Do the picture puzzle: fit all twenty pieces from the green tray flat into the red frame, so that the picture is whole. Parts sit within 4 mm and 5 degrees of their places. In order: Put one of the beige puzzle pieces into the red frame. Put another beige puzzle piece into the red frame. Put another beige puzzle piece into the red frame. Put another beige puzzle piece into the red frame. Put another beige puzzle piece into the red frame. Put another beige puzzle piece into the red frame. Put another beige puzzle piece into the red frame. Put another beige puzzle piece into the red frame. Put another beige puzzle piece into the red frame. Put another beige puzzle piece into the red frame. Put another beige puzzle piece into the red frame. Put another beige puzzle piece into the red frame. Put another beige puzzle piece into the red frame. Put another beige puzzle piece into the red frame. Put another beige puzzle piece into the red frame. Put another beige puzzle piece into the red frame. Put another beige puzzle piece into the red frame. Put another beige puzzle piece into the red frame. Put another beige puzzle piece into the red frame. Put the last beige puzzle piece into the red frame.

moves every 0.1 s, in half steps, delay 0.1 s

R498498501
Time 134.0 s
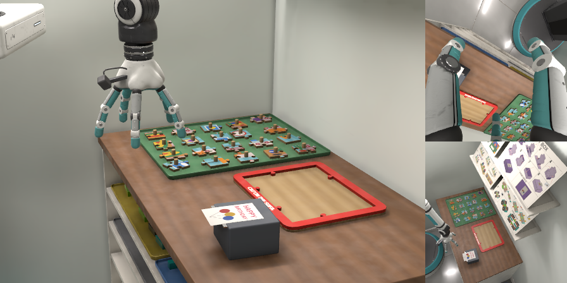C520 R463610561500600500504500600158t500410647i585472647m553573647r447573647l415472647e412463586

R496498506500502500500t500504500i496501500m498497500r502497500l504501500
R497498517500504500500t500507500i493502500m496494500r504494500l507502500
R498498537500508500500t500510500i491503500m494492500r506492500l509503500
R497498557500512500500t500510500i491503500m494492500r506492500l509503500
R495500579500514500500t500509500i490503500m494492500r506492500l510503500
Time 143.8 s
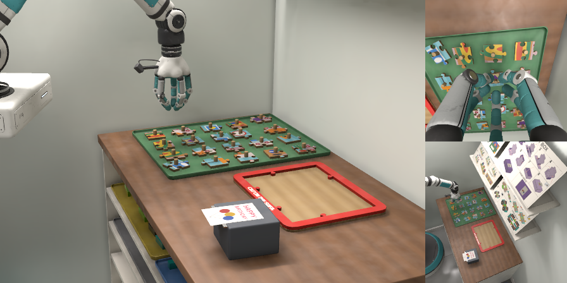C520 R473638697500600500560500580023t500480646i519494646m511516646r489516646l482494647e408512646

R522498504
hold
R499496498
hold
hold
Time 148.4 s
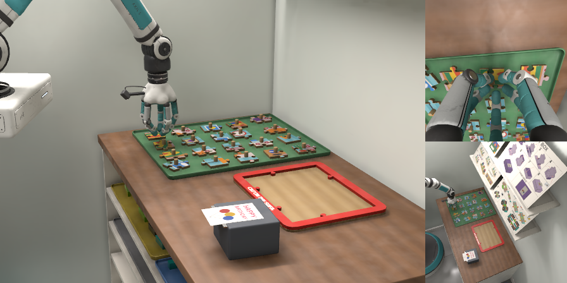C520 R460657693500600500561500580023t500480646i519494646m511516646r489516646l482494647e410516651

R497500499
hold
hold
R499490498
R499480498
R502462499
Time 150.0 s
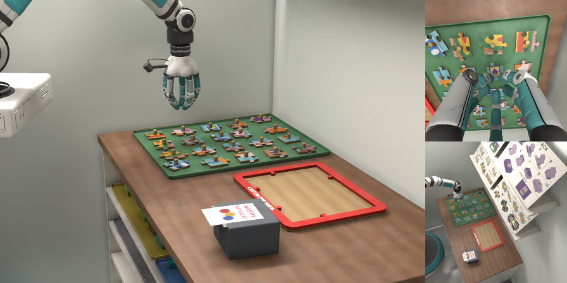C520 R477638698500600500561500580023t500480646i519494646m511516646r489516646l482494647e412515648

hold
R491496496
R483498493
R465498488
R445500483
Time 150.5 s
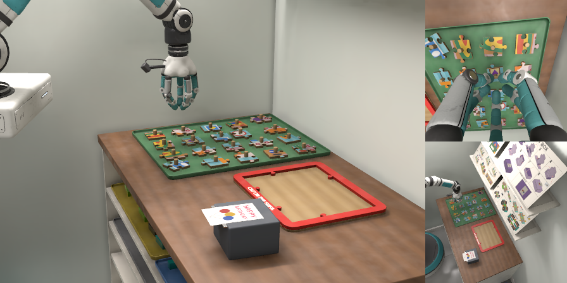C520 R475638698500600500561500580023t500480646i519494646m511516646r489516646l482494647e411514647

R436520480
R441550480
R457572486
R475576490
R487562493
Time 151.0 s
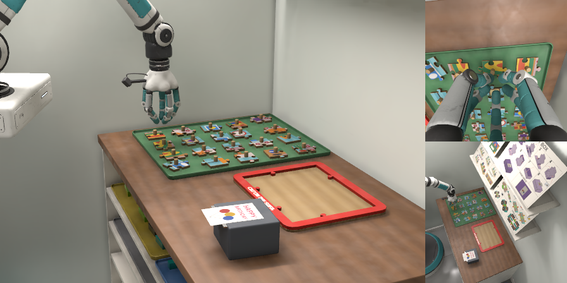C520 R461649694500600500561500580023t500480646i519494646m511516646r489516646l482494647e407512648

R493542495
R495522498
hold
hold
hold
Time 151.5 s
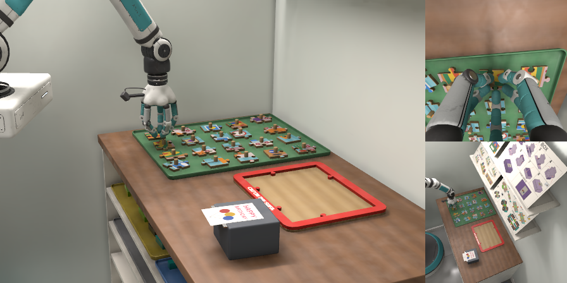C520 R460658693500600500561500580023t500480646i519494646m511516646r489516646l482494647e411516651

R499490498
R499480498
R502462499
R507442501
R518426504
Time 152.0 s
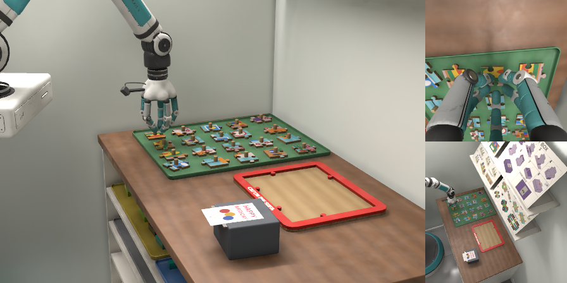C520 R461652693500600500561500580023t500480646i519494646m511516646r489516646l482494647e409514650

R531420509
R547436513
R562464516
R557490516
R542498513
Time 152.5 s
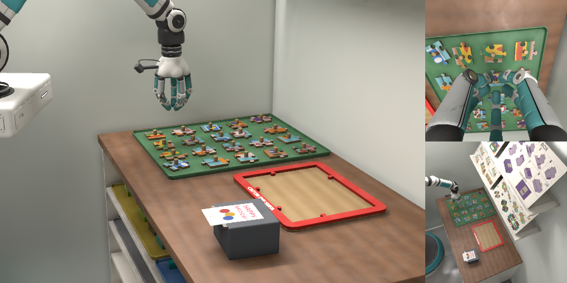C520 R473638697500600500560500580023t500480646i519494646m511516646r489516646l482494647e408512646

R523498506
hold
hold
hold
R491498496
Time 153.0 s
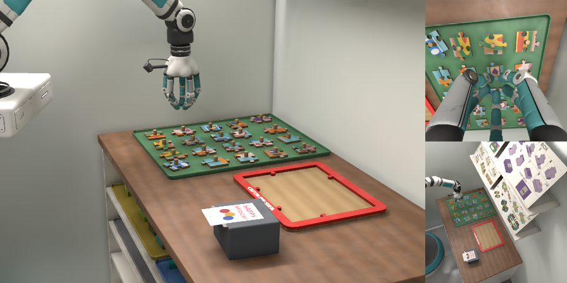C520 R477638698500600500561500580023t500480646i519494646m511516646r489516646l482494647e412515648

R481498494
R463498489
R445500483
R438520479
R443550479
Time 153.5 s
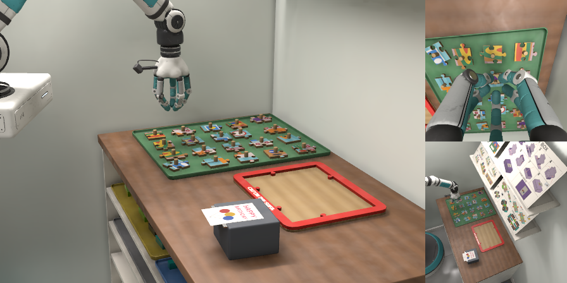C520 R468638696500600500561500580023t500480646i519494646m511516646r489516646l482494647e408511646

R457570486
R473574491
R486562494
R494544496
R496522497
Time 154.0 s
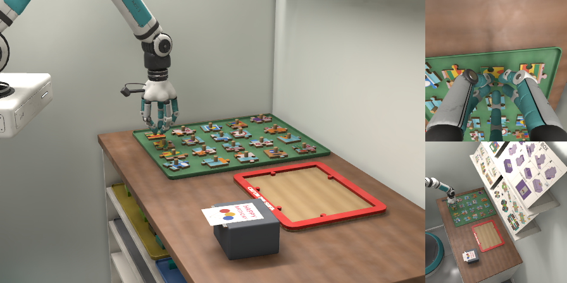C520 R460656693500600500561500580023t500480646i519494646m511516646r489516646l482494647e410515650

hold
hold
hold
hold
R499492498
R499482498
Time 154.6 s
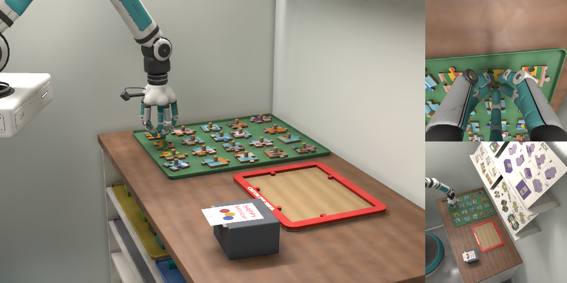C520 R460658693500600500561500580023t500480646i519494646m511516646r489516646l482494647e411516651

R502462499
R505442502
R518426504
R531420509
R547436513
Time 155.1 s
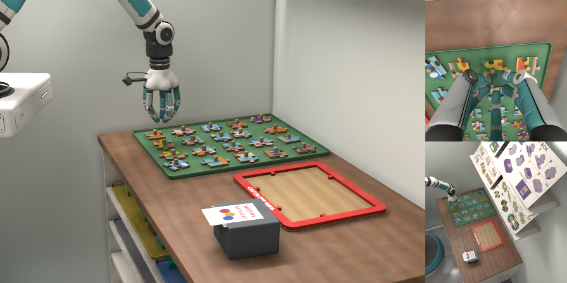C520 R463644694500600500560500580023t500480646i519494646m511516646r489516646l482494647e407511647

R560464517
R557488516
R542496513
R523498506
hold
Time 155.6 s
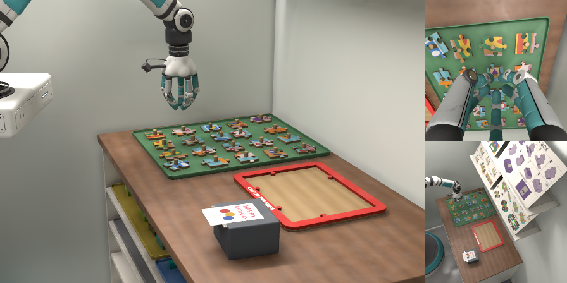C520 R477638698500600500561500580023t500480646i519494646m511516646r489516646l482494647e411514648

hold
hold
R491498496
R482498491
R467500483
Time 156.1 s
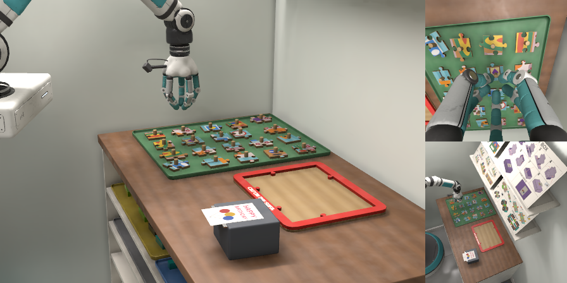C520 R476638698500600500561500580023t500480646i519494646m511516646r489516646l482494647e411515648

R452506475
R449526474
R458552479
R472568485500498500500
R482572491
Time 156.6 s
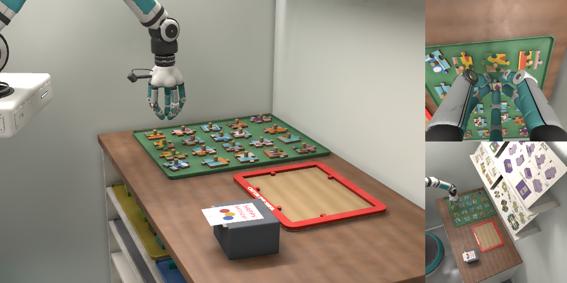C520 R465646693500600500560500580023t500480646i519494646m511516646r489516646l482494647e408511646

R488562495
R494544496
R496522497
hold
hold
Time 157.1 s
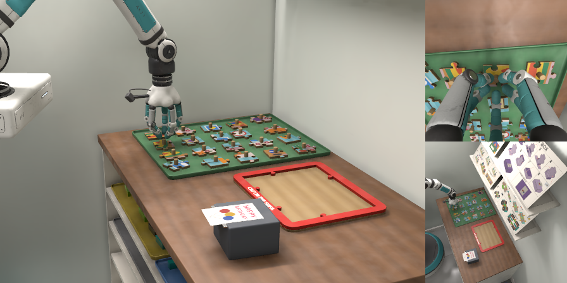C520 R464658692500600500560500580023t500480646i519494646m511516646r489516646l482494647e413517651

R499498498l501500500
R499514498t500503500i497501500m498498500r502498500l504501500
R499536498t500505500i495501500m498497500r502497500l505502500
R497536499m498496500r503496500l505502500
Rt500505500i495502500m497496500r503496500l505502500
Rt500505500i495502500m497496500r503496500l505502500
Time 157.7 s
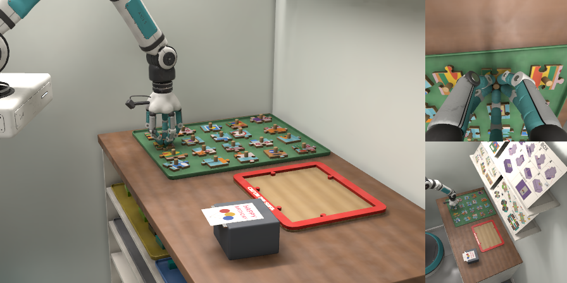C520 R464664692500600500560500580017t500484646i515495647m510513646r490513646l486496647e415521652

Rt500505500i495502500m497496500r503496500l505501500
Rt500499500i500500499m497496500r503496500l501500500
R499500498m500500499r503495499
R499496498m500500499r504494500
R496488497t500502499i498501499m498498498l503501498
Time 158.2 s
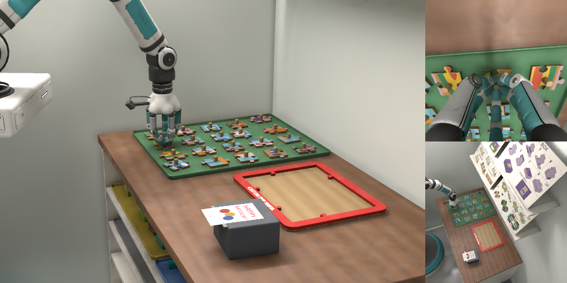C520 R464664692500600500560500580010t500486647i514496647m508510647r493510648l489496648e415521652

R503474492t500509496i488504494m492490494r507491493l512504493
R510458484t500515492i480506488m487483488r512484485l521507487
R528456462t500518489i476508483m485480483r514480480l525508482
R547466434500498500500
R561482416l523508483
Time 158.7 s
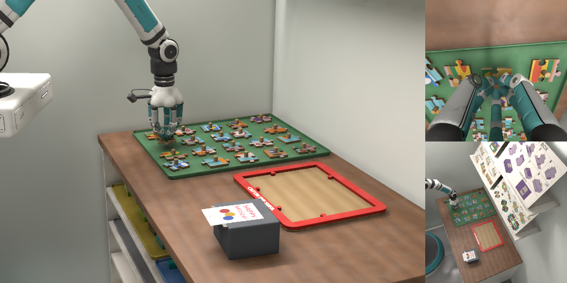C520 R467657688500600500560500580005t500487647i513496646m506508646r495507647l491497646e413517648

R566492409500498500500i477507484
R566496409
R566498409
R566498409499498498500
R568498408
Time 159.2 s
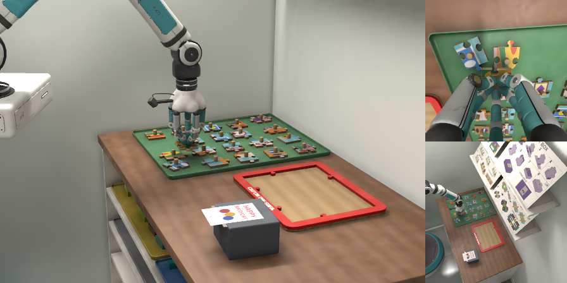C520 R484655665500600500559500581005t500488646i513497646m506508646r495507646l491497646e421517636

R567498406
R566498409500498500500
R566498409
R566498409
R565498407
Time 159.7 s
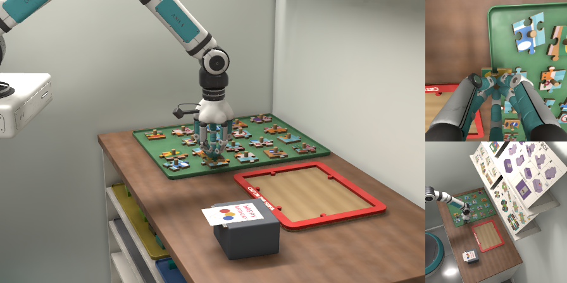C520 R503655640499600501557500582005t500488646i513497646m506508646r495507646l491497646e430523624

R566498409499498498500
R568498408
R568498408
R566498409499498498500
R566498409
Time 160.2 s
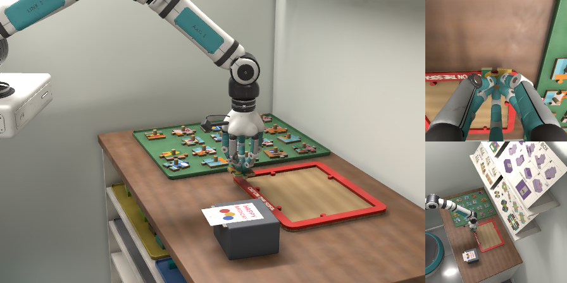C520 R521655616500600501556500583005t500488646i513497646m506508646r495507646l491497646e438533613

R566498409
R566498409
R559504417500498500500
R550514430
R532522453
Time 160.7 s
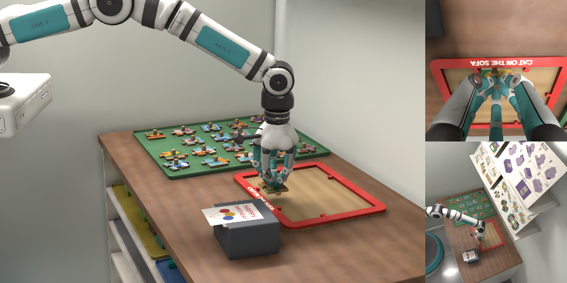C520 R539655592499600501555500584005t500488646i513497646m506508646r495507646l491497646e446551602

R515524477
R503518492
hold
R497500499499500498500
hold
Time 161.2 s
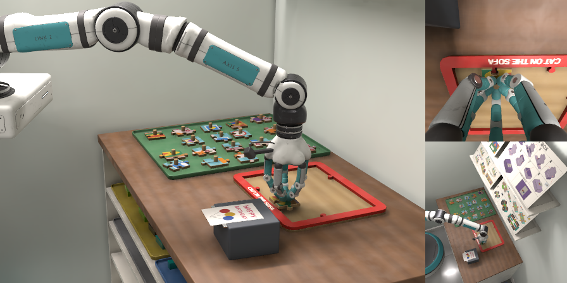C520 R544661586499600501555500584005t500488646i513497646m506508646r495507646l491497646e449563598

R498498501
R500496500500498500500
R504496498500494500500
R504496498
R502498499
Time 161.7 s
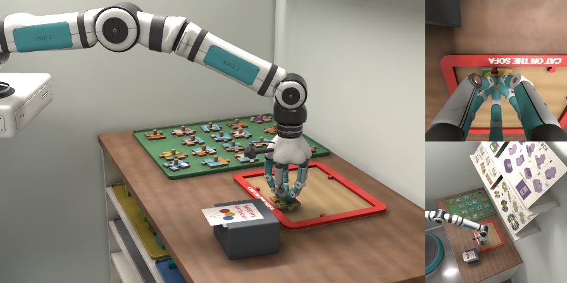C520 R545660586500600500553500585005t500488646i513497646m506508646r495507646l491497646e449564598

R499500498
R497504499
R497506499
R497508499
R497508499
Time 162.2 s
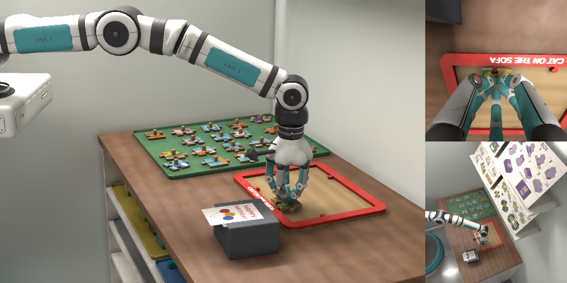C520 R545661585500600500552500585005t500488646i513497646m506508646r495507646l491497646e449565598

R497508499
R497504499
hold
hold
Rt500512493i483505490m490486490r510486489l517505489
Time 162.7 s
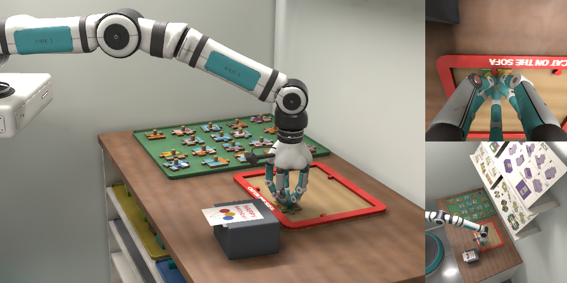C520 R545663585500600500552500585005t500488646i513497646m506508646r495507646l491497646e450566598

R498500501t500504498i495502497m497496497r503496497l505502497
Rt500499500i501500500m500501500r500501500l499500500
R497500499
Rt500499500m500500499r500500499
Ri500500499m501500499r500500499l500500499
Rt500497499i503499499m502502499r498502499l497499499
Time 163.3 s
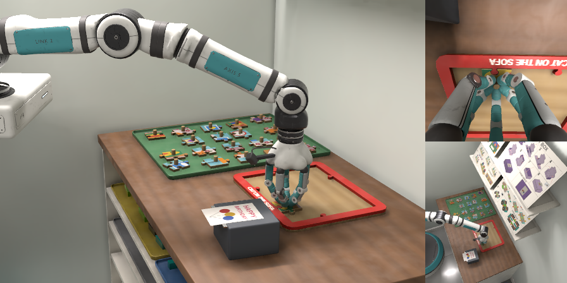C520 R545664585500600500552500585009t500485647i515496647m507510646r494509647l489497647e450567598

R497496499t500493499i507497499m505506500r494507499l491497499
R497490499i507497500r495507500l491497500
R497480499t500497500i503498501m503504501l494498501
R495472503i500500501l498499501
R484464517500504500500t500501501i498500501
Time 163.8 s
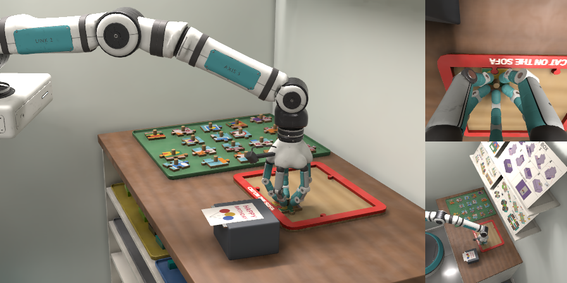C520 R545662585500600500552500585024t500479646i521494646m511516646r489515646l481494646e449565598

R467462537500510500500
R447470560500518500500
R429484578500522500500
R422494586500522500500
R422498586500522500500
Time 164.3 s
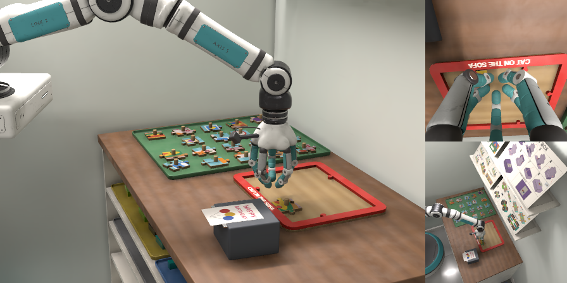C520 R535655598500600500562500579024t500480647i519494647m512516646r489516646l481494647e444545604

R424498585501522502500
R424498585501524502500
R424498585501524502500
R422498586501522502500
R422498586501522502500
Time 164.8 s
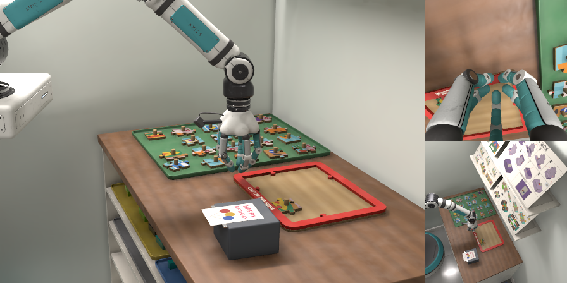C520 R515655621500600500577500563024t500480647i519494647m512516646r489516646l481494647e435528615

R423498583500522500500
R423498583502522499500
R424498585503522501500
R424498585501522502500
R424498585501524502500
